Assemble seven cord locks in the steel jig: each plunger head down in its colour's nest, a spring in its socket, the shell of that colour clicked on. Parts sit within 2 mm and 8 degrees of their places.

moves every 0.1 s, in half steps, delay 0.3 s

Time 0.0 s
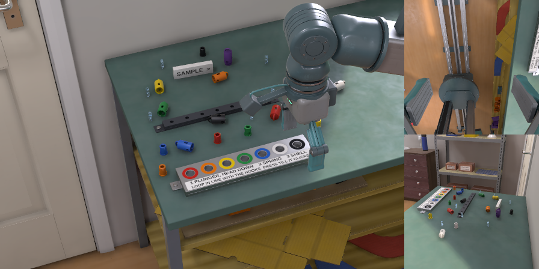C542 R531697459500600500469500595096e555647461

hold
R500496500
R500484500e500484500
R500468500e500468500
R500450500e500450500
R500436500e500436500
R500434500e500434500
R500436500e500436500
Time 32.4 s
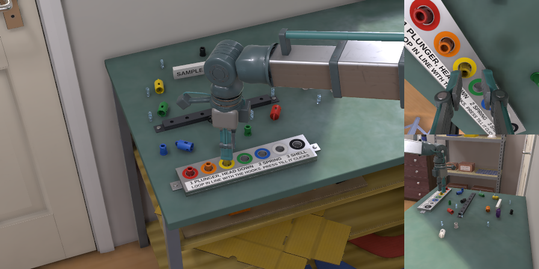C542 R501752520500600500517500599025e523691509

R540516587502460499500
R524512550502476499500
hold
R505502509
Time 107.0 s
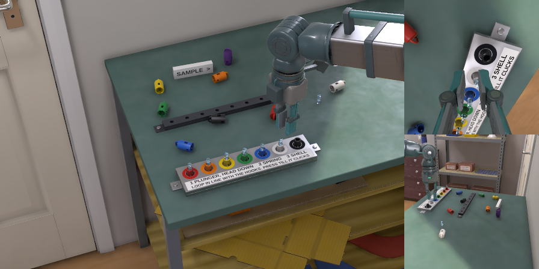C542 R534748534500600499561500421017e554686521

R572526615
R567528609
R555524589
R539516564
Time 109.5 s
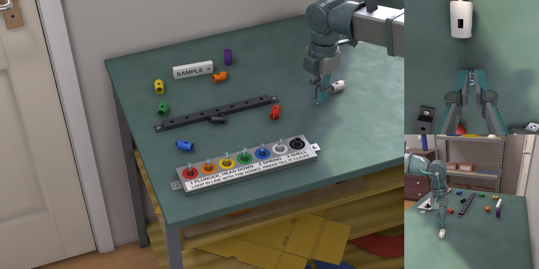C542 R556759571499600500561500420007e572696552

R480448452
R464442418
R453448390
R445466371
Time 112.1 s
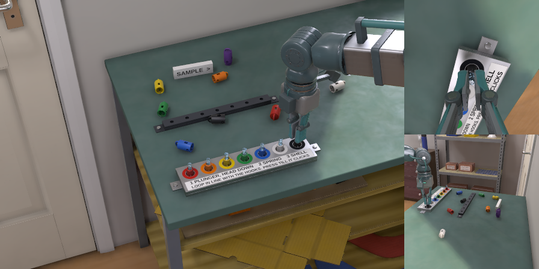C542 R539753530500600500561500421007e559691517

R500500500500500500522
hold
hold
hold
hold
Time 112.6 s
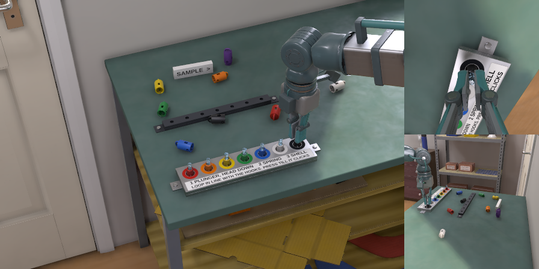C542 R539753530500600500561500421008e559691517

hold
R500496500
R500488500
R498478504500498500500
R496466511500494500500
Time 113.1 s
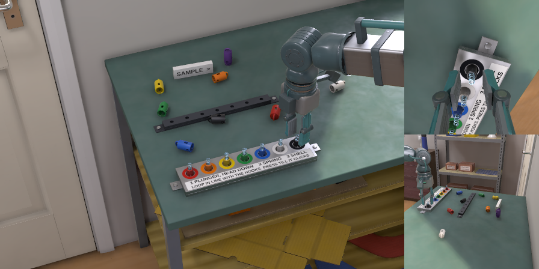C542 R539753530500600500561500421029e559691517

R491466529500482500500
R483476557500464500500
R472492584500446500500
R466510605499434498500
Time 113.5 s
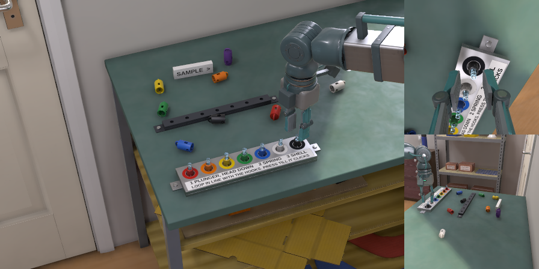C542 R538750531500600500563500422029e559688517

R464524612499428498500
R464536609502430499500
R470536591502440499500
R478530564502458499500
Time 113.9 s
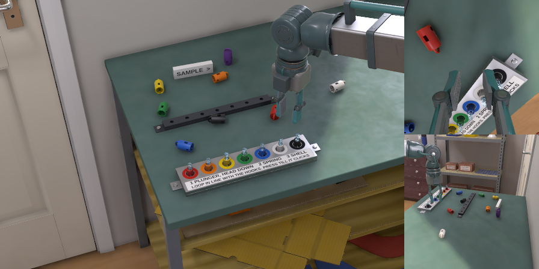C542 R534748545500600500583500444029e555686527

R487518537500476500500
hold
hold
hold
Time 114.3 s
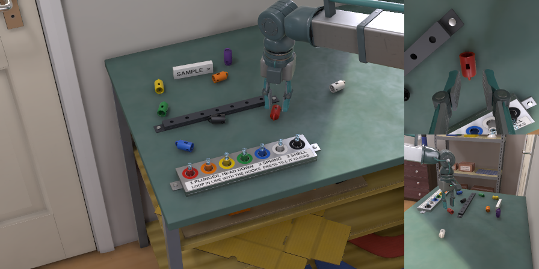C542 R529754559500600500596500472029e548691542

hold
R502510499
R502522499501498502500
R502530499
R500532500
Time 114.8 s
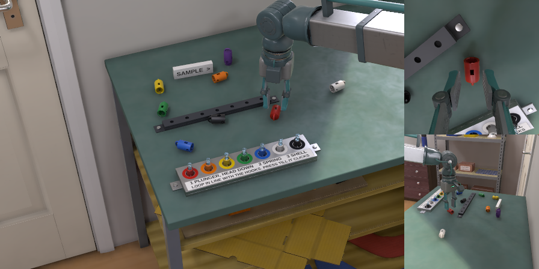C542 R529755560500600500597500475029e547692544

R500528500
R500522500
hold
hold
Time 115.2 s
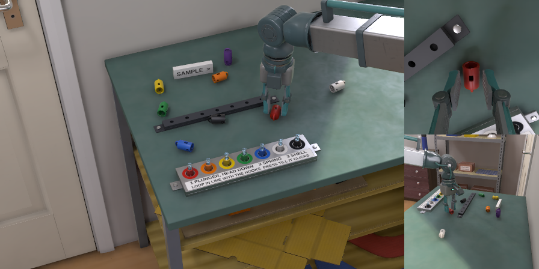C542 R529759560499600500597501476029e548696544

hold
hold
R500500500500500500471
hold
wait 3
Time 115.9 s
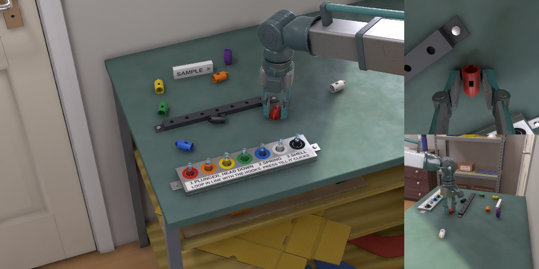C542 R529761560499600500597501476029e548698544

hold
hold
hold
R500496500
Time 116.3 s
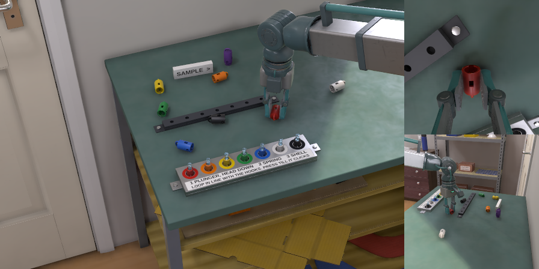C542 R529761560499600500597501476021e548698544

R500490497
R500488482
R499490459
R499498443
R499504443
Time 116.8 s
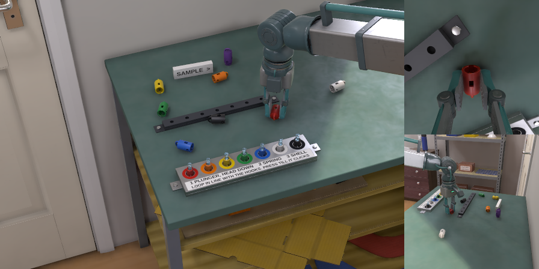C542 R529761560499600500597501476020e548698544

R499508459499500498500
R499506474
hold
hold
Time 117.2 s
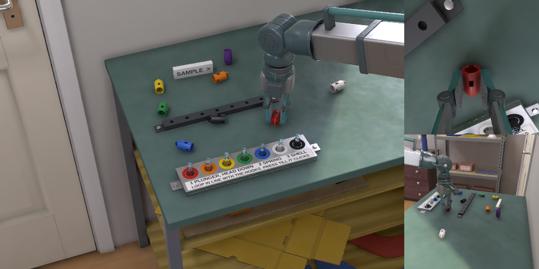C542 R529760552499600501597501476020e548697537

R500500500
hold
hold
R500502500
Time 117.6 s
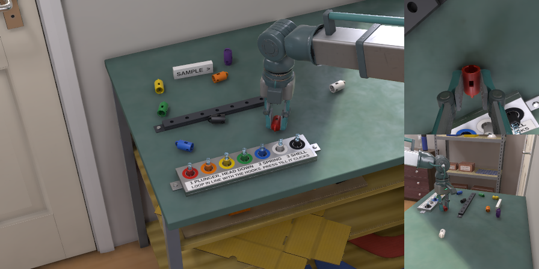C542 R529761549500600500597500476020e548697534

R500504500
hold
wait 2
R500500500500500500510
R500500500500500500508
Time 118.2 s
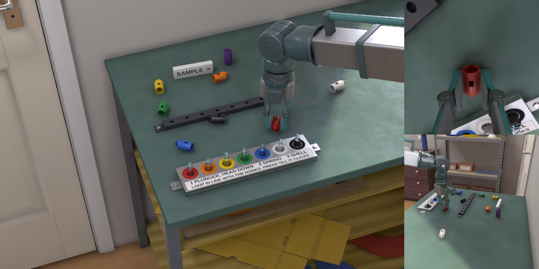C542 R529761549500600500597500476020e548698534

hold
hold
hold
R500494500
R500484500504500499500
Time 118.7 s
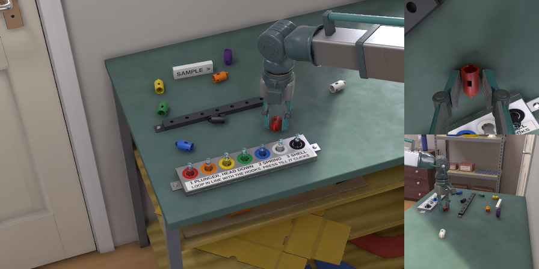C542 R529761549500600500597500476029e548698534

R500466500513500497500
R500454497525500495500
R499456496539500490500
R498466494552500487500
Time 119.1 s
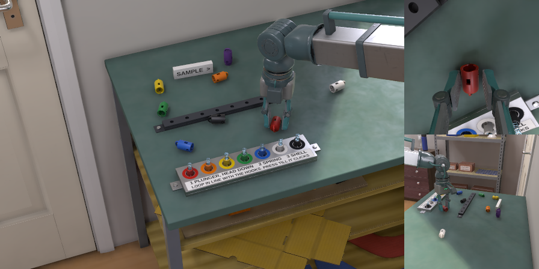C542 R529760549500600501597500476029e548697534

R498484494562500484500
R496498493568500484500
R496514493568500484500
R496526493564500485500
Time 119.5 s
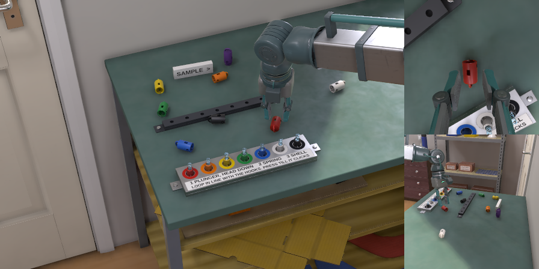C542 R529753549506597523597500476029e546692525

R496534495551500488500
R497536497538500492500
R499528498522500495500
R500520500
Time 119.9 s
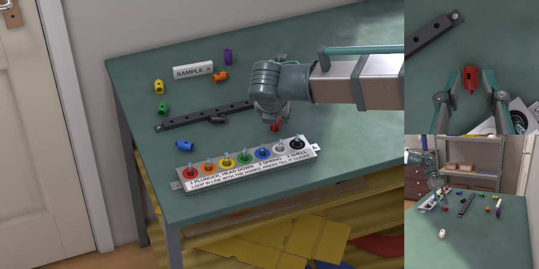C542 R528756547514582556597500475029e542700507

hold
hold
hold
hold
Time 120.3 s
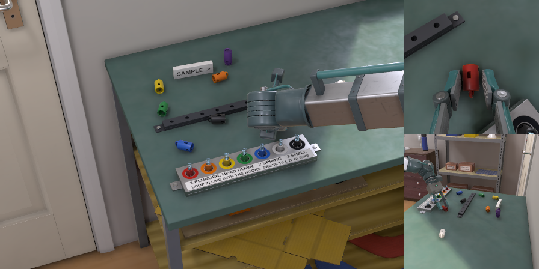C542 R528760547517573566597500475029e540709501

R500500500500500500472
hold
hold
hold
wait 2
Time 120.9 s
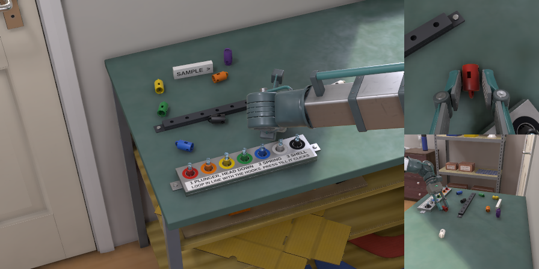C542 R528761547517573566597500475024e540710501

R500496500
R499492498498500501500
R491476492496504511500
R475452480491510526500
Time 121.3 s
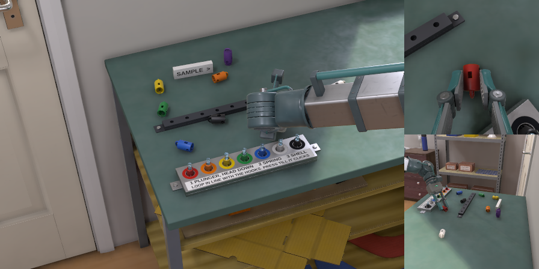C542 R528761547517573566597500475021e540710501

R453432464481518548500
R432418445468530570500
R416422432456538585500
R407436425448544589500
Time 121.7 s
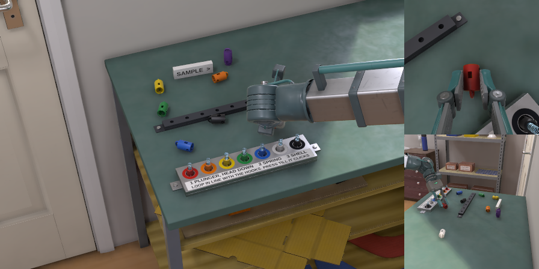C542 R526756546513576563596507472021e540706501

R403456423440548590500
R400476423435550587500
R400492423428550582500
R400504423423550579500
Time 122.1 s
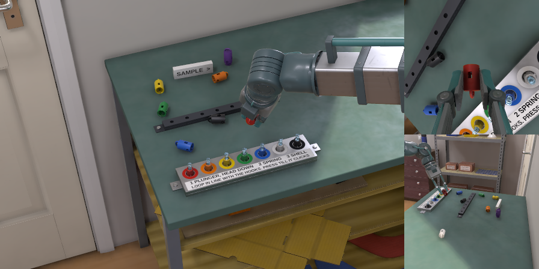C542 R513744535486589544577537448021e543689500

R400512423418548573500
R402518426415544567500
R414520436422538556500
R436522452439528542500
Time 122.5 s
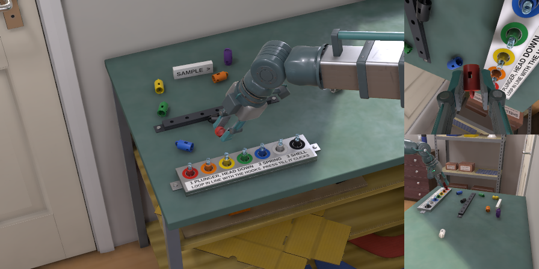C542 R497743522454587516539537416021e545687502

R458518470457518526500
R479514484
hold
R499504498497500503500
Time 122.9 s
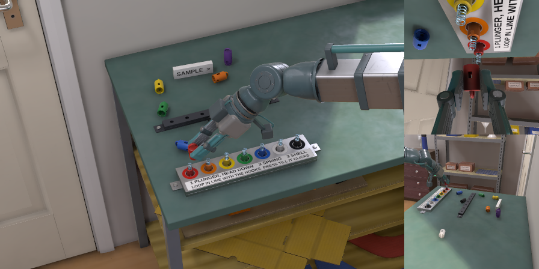C542 R483746512431572495514507401021e545697504

R500502500
hold
hold
hold
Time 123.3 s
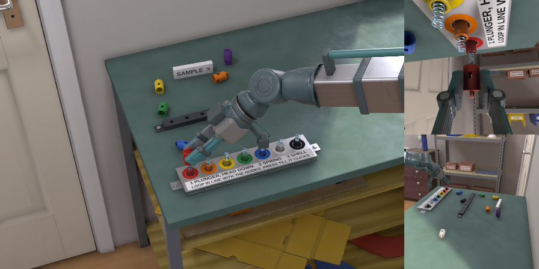C542 R482747510428568492511500401021e544700505

R500510500500498500500
R500520500500494500500
R500530500
R500534500
R500534500
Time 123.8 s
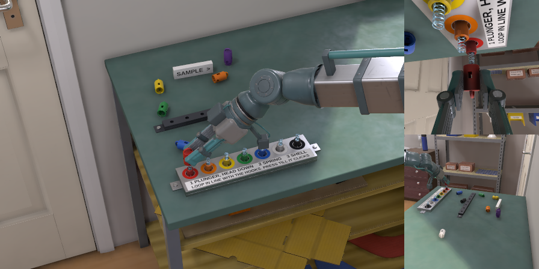C542 R482747510427568492511500401021e544701505

R500530500
R501524502
R497522500
R500510500
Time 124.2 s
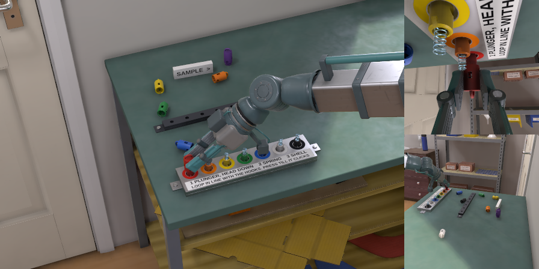C542 R482752510427568490514500401021e544705506

hold
hold
hold
hold
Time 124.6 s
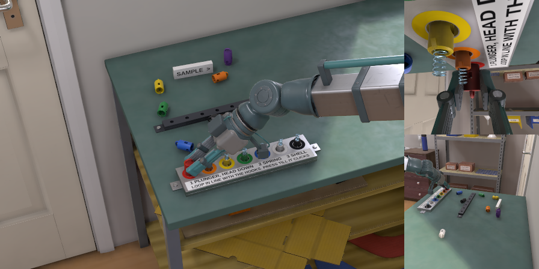C542 R482755510427568490514500401021e544708506

R500504500500500497510
R499504498500500497508
hold
hold
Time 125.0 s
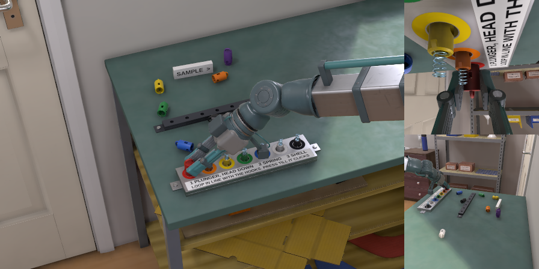C542 R482755511427568490514500401021e544708506

hold
hold
hold
R501494502
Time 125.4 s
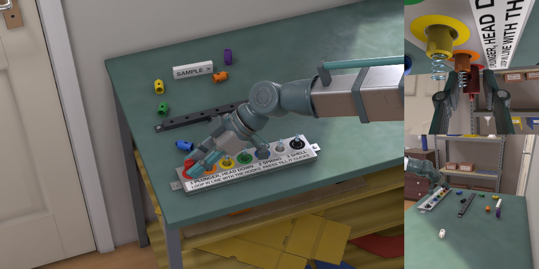C542 R481756510428568490514500401029e544708506

R501486502
R501464502
R501444504504496499500
R506428513515486495500
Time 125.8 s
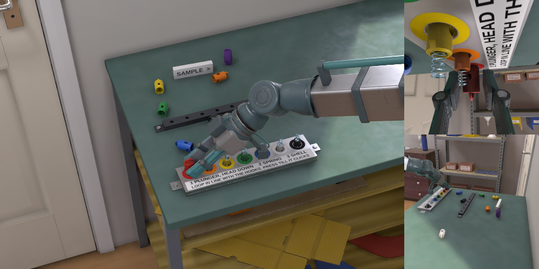C542 R482755510428569490514500401029e544708506

R511426528531470490500
R518440545548450483500
R524460561563432475500
R528478573569418470500
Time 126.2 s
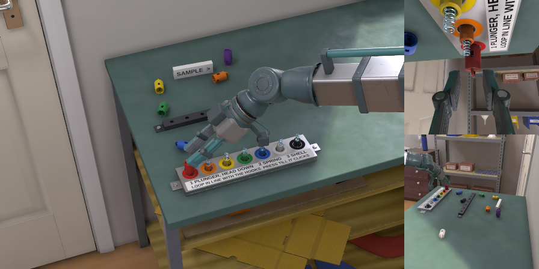C542 R482746512429570490518504402029e544701506

R529490580569408467500
R530496582564402464500
R530498582560398462500
R532498581553394463500
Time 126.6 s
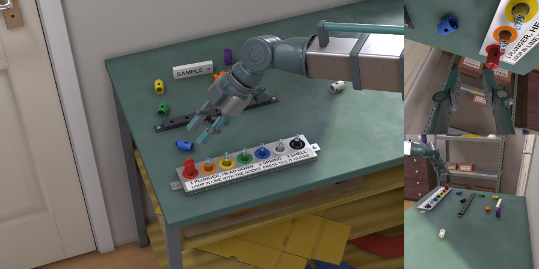C542 R486740521443582492555530422029e541689513

R531502579547392463500
R531504579538388462500
R529508580532388460500
R528508576524392461500
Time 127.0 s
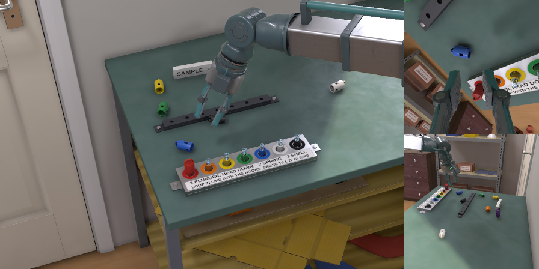C542 R491739534465594495592533477029e533683524

R524506569519402463500
R520504551511426472500
R513502534506450482500
R507502518502474490500
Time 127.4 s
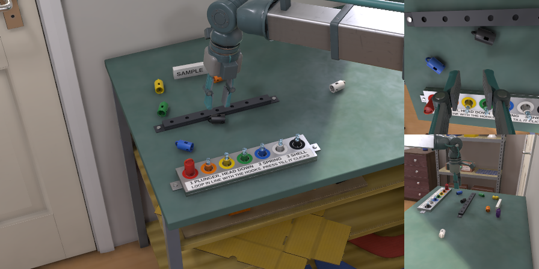C542 R496740547489599498591511540029e524681534

hold
hold
hold
hold
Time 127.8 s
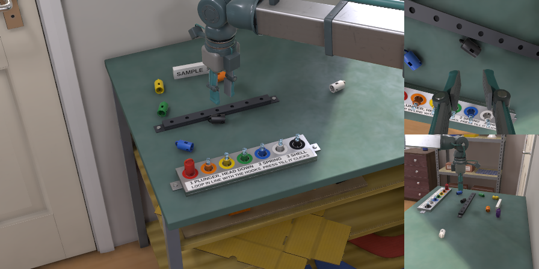C542 R498741553500600500577500564029e519681539

B502500497
B510502488
B522505475
B535508462
B546511452
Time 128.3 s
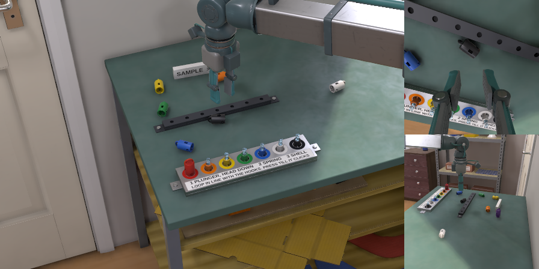C542 R498741554500600500577500564029e519681540

B554515443
B559519436
B561523432
B560526431
